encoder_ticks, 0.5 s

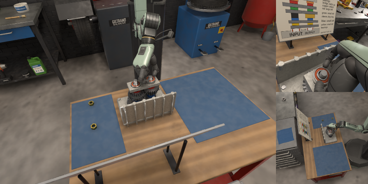R joints -22 -4 128 -16 -88 47, 515 141 175, 11 25 -96, 91 -42 -1, 24, tips 22 26 129, 23 85 131, 8 54 76, -14 51 68. Torso joints 707. Base. Camera 1082 241 666, -68 -20 -70, -23 97 -6
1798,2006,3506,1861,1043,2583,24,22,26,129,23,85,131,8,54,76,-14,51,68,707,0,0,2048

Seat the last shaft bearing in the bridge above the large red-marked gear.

1798,1997,3494,1861,1065,2588,9,23,41,124,25,71,125,8,54,76,-14,52,68,707,0,0,2048
